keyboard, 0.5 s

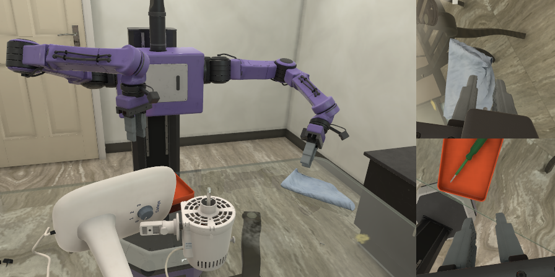R -198 378 890, 0 100 0, -53 0 -85, 29. L 348 505 994, -37 74 -56, 41 67 62, 24. Camera 1300, 1 40 92, 100 -3 0

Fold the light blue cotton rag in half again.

L> a2 r76 w47 i17 l11 z36
